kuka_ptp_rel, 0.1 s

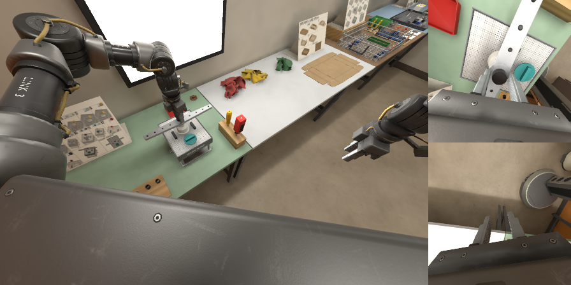R joints 116 64 -123 119 -77 5 -103, 420 -440 1136, 0 0 -100, -90 43 0, 35. L joints 97 28 -116 90 -67 6 -67, 559 249 1059, 0 0 -100, -62 -78 0, 39. Torso joints 920. Base. Camera 117 10 1601, 51 8 -86, 15 -99 0

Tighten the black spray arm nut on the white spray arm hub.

L: PTP_REL {A1 -0.86, A2 0.34, A3 1.84, A4 0.09, A5 -1.36, A6 -1.18, A7 11.06}
